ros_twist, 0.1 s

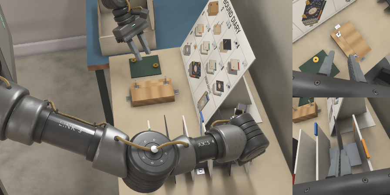R 642 -229 106, 11 73 -68, 99 -17 -2, 1. L 518 193 127, 24 -40 -88, -86 -51 0, 32. Base. Camera 279 -1019 1100, 14 71 -69, 96 -27 -9

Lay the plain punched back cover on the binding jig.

right_twist: {linear: {x: 0.001, y: -0.001, z: 0.029}, angular: {x: 0.00, y: 0.00, z: 0.00}}
right_gripper: {position: 0.000}
left_twist: {linear: {x: 0.000, y: 0.000, z: 0.000}, angular: {x: 0.00, y: 0.00, z: 0.00}}
left_gripper: {position: 0.032}
cmd_vel: {linear: {x: 0.000, y: 0.000}, angular: {z: 0.00}}
